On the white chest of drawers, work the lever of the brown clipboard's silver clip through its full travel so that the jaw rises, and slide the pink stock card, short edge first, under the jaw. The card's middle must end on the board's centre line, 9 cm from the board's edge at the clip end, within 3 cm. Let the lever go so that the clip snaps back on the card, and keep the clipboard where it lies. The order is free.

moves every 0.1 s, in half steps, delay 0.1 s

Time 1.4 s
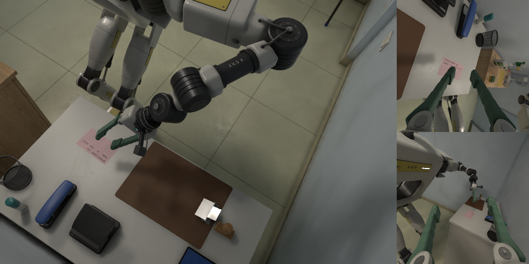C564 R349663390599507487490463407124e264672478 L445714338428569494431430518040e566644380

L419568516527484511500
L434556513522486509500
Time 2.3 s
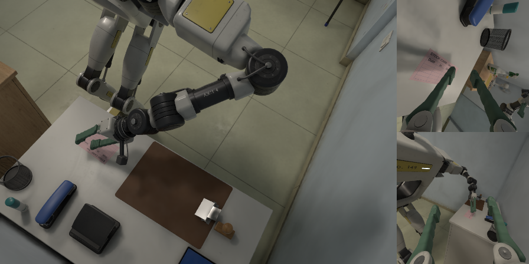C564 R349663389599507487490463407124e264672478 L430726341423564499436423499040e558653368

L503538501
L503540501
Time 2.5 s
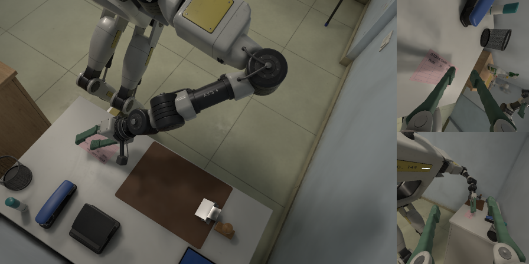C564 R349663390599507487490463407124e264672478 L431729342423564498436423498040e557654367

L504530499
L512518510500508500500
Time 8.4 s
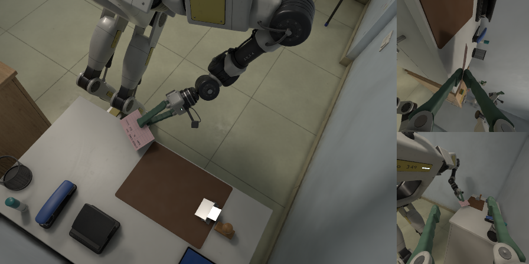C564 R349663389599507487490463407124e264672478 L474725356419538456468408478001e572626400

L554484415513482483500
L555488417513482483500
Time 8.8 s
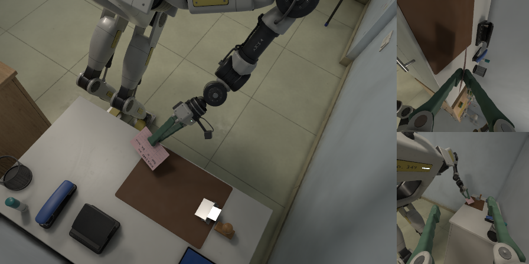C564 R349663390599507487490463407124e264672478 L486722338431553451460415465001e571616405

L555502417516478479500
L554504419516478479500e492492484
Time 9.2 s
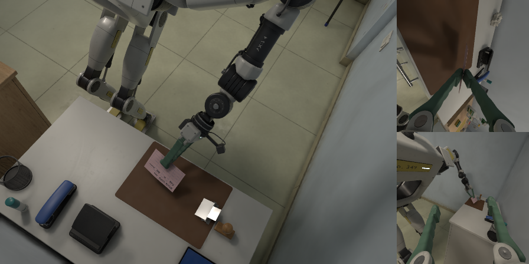C564 R349663389599507487490463407124e264672478 L497722322446567449456426450001e569614403

L543512431517482477500
L535518445520486478500
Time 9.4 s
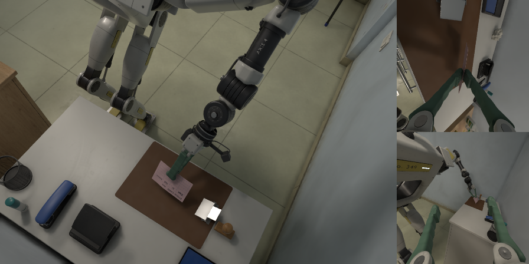C564 R349663390599507487490463408124e264672478 L503723311458576450454435440001e568615397

L523524470520490480500
L514530497521496482500
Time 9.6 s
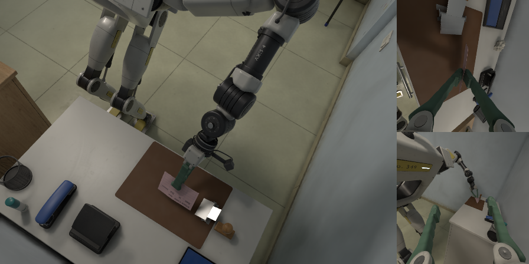C564 R349663389599507487490463407124e264672478 L507725306466582454452443433001e567618392

L508524510515500488500
L507516513508500493500
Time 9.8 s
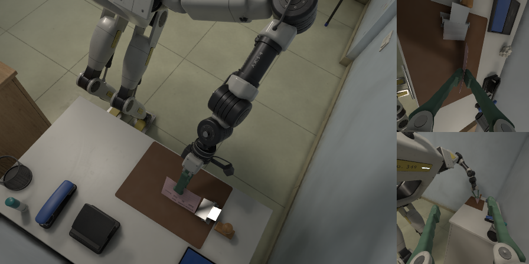C564 R349663389599507487490463407124e264672478 L508729306472587460449451429001e566620389

L505508509505500496500
hold
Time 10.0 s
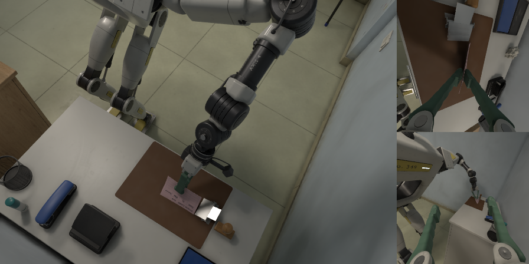C564 R349663389599507487490463407124e264672478 L509730307473589462448454428001e566620388

hold
L500500500500500500540
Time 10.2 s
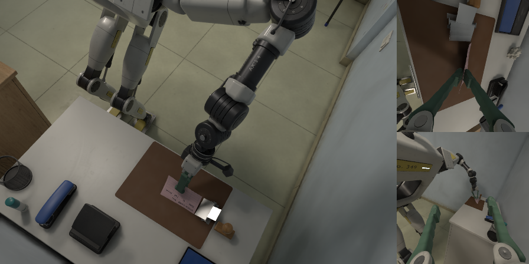C564 R349663389599507487490463407124e264672478 L509730307473589463448454428001e566620388

L500500500500500500540
L500500500500500500540
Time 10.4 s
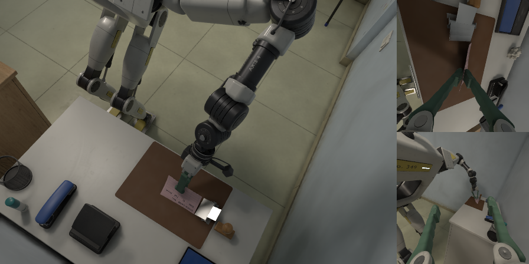C564 R349663389599507487490463407124e264672478 L509730307473589463448454428001e566620388

L500500500500500500540
L500500500500500500540
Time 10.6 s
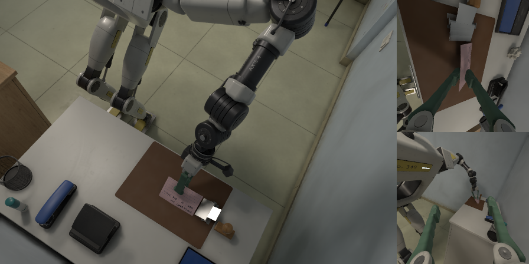C564 R349663390599507487490463407124e264672478 L509730307473589463448454428019e566620388

L500500500500500500540
L500500500500500500540
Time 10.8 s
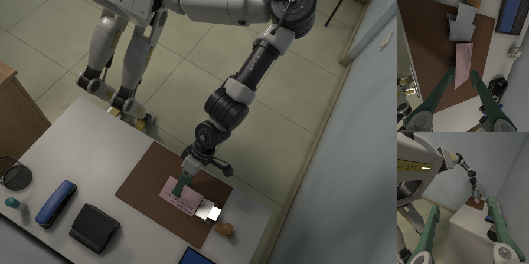C564 R349663389599507487490463407124e264672478 L509730307473589463448454428047e566620388

L500500500500500500540
L500500500500500500536
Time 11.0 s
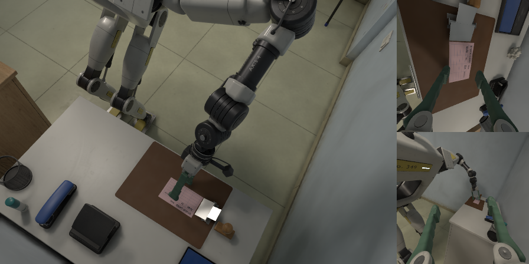C564 R349663389599507487490463407124e264672478 L509730307473589463448454428083e566620388

hold
hold
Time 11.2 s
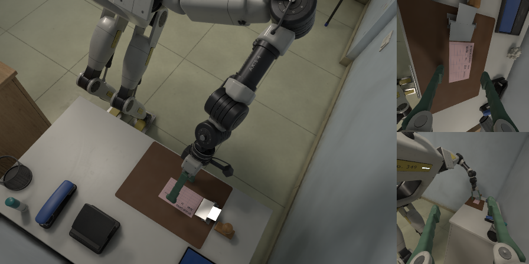C564 R349663389599507487490463407124e264672478 L509730307473589463448454428105e566620388

hold
L500500500499500498500
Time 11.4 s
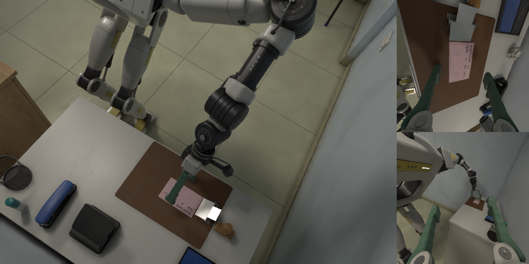C564 R349663389599507487490463407124e264672478 L509730307473589463448454428112e566620388

L503494497494510494500
L508486493485524486500
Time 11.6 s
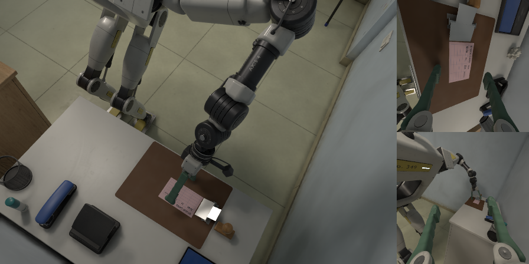C564 R349663389599507487490463407124e264672478 L509730307474589463448454428112e566620388

L513476489476536481500
L515472488472544476500
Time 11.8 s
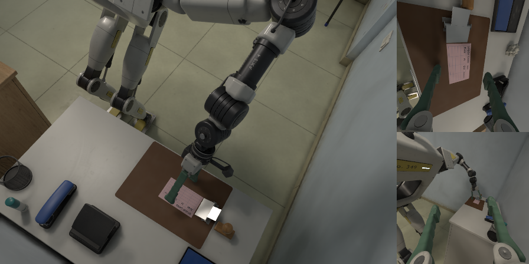C564 R349663389599507487490463407124e264672478 L510729307475588460440453435112e566618389

L518474485469548473500
L520480484469548473500
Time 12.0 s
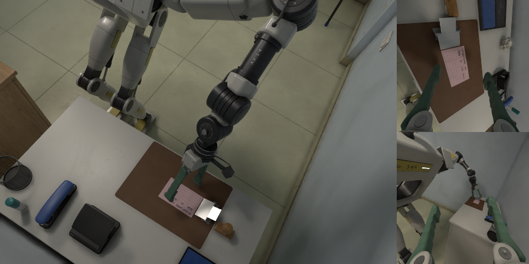C564 R349663390599507487490463407124e264672478 L511725305476586455426453451112e566615391

L521488482467548474500
L523498481467550474500
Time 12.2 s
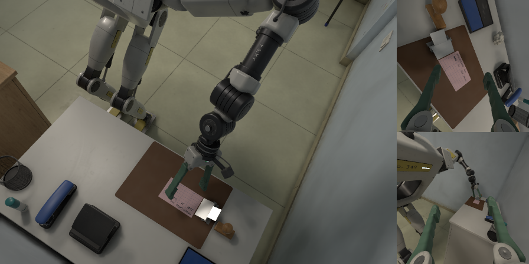C564 R349663390599507487490463407124e264672478 L513723303476583450414457471112e565612393

L525504480469550473500
L524508479469548473500
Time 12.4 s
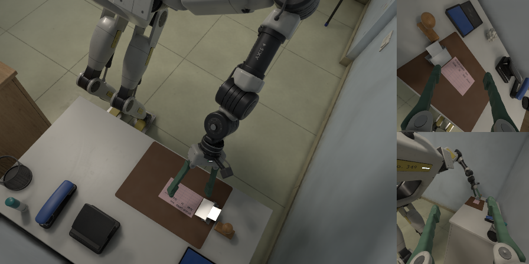C564 R349663390599507487490463407124e264672478 L517723301473578443406467499112e566612395

L524510479467548474500
L523508481468548475500
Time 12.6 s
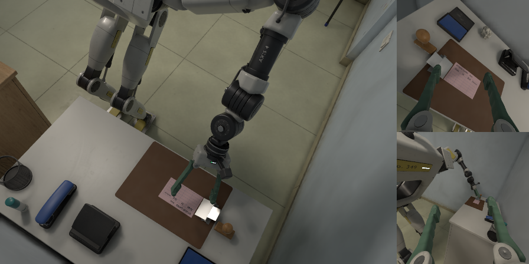C564 R349663389599507487490463407124e264672478 L519724299470574440405477519112e566613395

L520506484473542478500e506516498
L515504488479532482500e503512497
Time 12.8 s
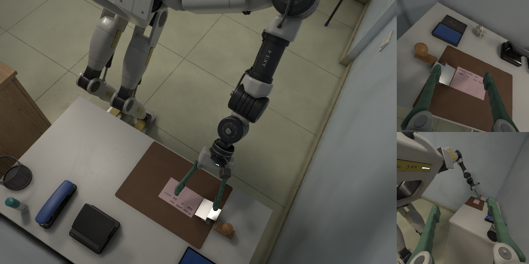C564 R349663389599507487490463407124e264672478 L521724297467570437407487534112e566614394

L508502493488518490500e501508497
hold
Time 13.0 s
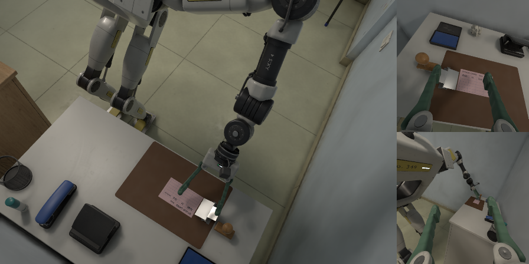C564 R349663389599507487490463407124e264672478 L523725296464568436412496547112e567615394

L500502500
L500502500
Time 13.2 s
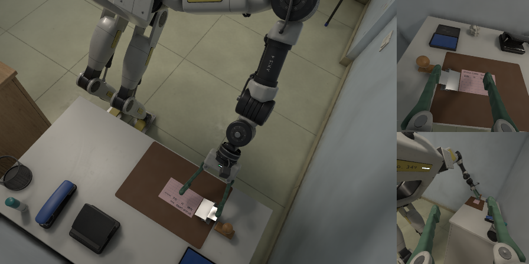C564 R349663389599507487490463407124e264672478 L523725295463567436413499549112e567615394

hold
hold
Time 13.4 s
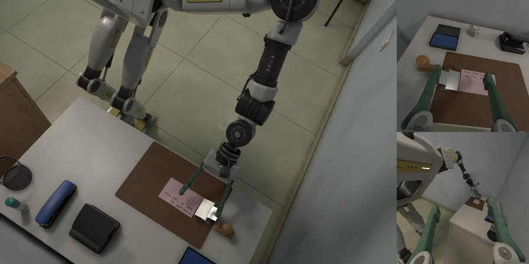C564 R349663389599507487490463407124e264672478 L523725295463567436413499549112e567616394

L498514494500494500500
L497530491500490500500
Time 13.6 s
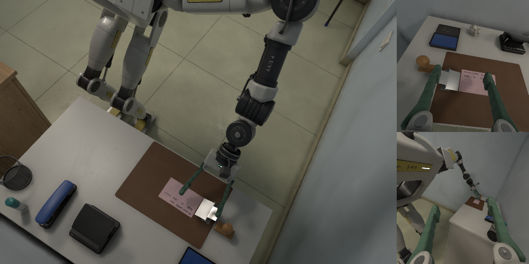C564 R349663389599507487490463407124e264672478 L524726295464567435412499548112e567616394

L499538492
L502536495
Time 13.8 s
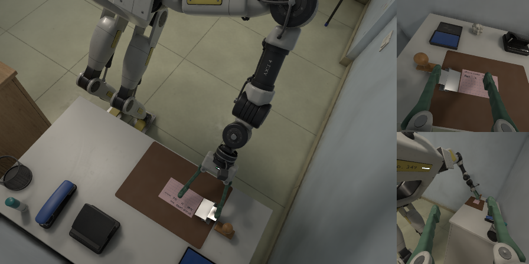C564 R349663389599507487490463407124e264672478 L523730294466567434411499545112e567620391

L506534498
L504542501503500501500
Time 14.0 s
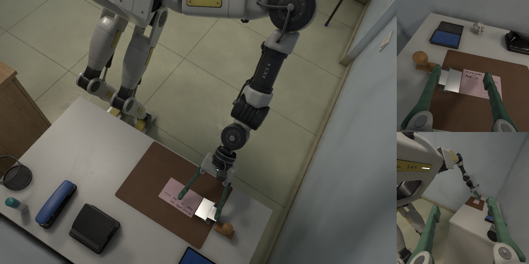C564 R349662390599507487490463408124e264672478 L523732293467566433410501545112e567621390

L503542501
L501538502
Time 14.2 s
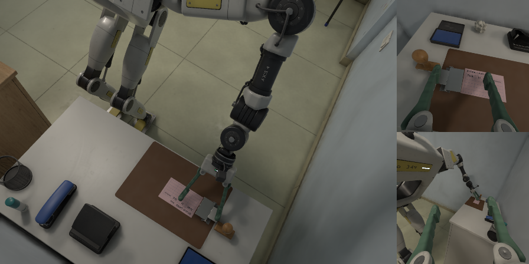C564 R349663390599507487490463408124e264672478 L524734293468566432410502544112e567622390

L501536502
L501538502
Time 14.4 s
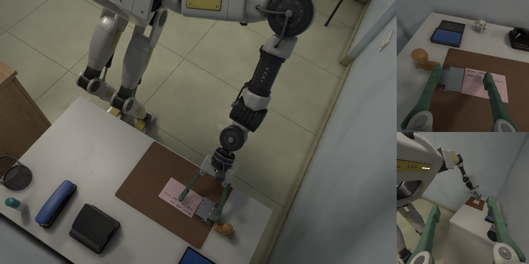C564 R349662390599507487490463408124e264672478 L524734293469566431410504544112e567623389

hold
hold
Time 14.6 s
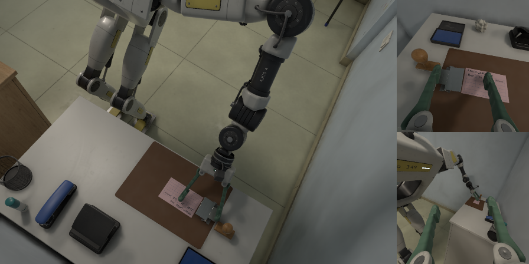C564 R349663390599507487490463408124e264672478 L524734293470565431410505544112e567623389

hold
hold
L503544503508502506485
